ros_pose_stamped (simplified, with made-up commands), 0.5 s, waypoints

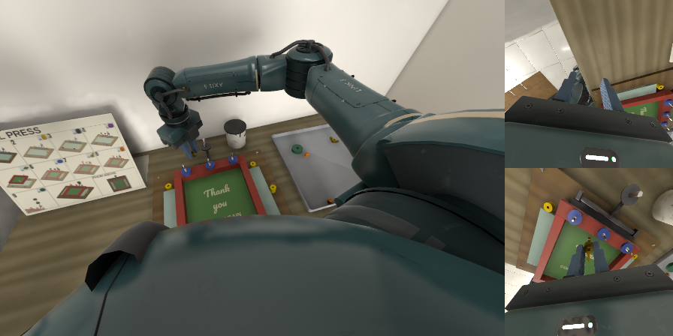R 497 -59 974, 1 -1 -100, 52 -86 1, 17. L 318 351 1037, -1 1 -100, 71 -71 -1, 45. Base. Head -31 53. Camera 93 -38 1365, 52 -31 -80, -51 -86 0
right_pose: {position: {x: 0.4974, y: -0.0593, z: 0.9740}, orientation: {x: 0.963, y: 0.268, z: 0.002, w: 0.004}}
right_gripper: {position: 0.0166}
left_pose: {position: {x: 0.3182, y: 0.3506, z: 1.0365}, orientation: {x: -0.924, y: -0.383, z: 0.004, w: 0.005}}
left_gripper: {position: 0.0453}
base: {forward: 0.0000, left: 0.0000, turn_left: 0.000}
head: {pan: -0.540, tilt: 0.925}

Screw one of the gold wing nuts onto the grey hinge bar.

right_pose: {position: {x: 0.5267, y: -0.0104, z: 0.9647}, orientation: {x: 0.950, y: 0.314, z: 0.001, w: 0.002}}
right_gripper: {position: 0.0005}
left_pose: {position: {x: 0.3177, y: 0.3506, z: 1.0365}, orientation: {x: -0.924, y: -0.383, z: 0.004, w: 0.004}}
base: {forward: 0.0000, left: -0.0001, turn_left: 0.000}
head: {pan: -0.527, tilt: 0.922}
